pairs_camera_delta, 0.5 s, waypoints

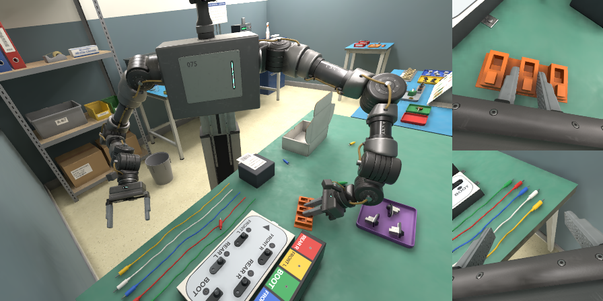R -322 231 717, 21 88 -42, -98 18 -9, 110. L 289 210 770, -61 46 64, 38 -54 75, 28. Base. Camera 645, -11 -83 -54

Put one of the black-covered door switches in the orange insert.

R: position x=+0 y=+0 z=+0 | L: position x=-2 y=-12 z=-8 rotation rx=-0.1 ry=-0.1 rz=+0.0 grip=+15 | base forward=+0 left=+0 turn_left=+0.0
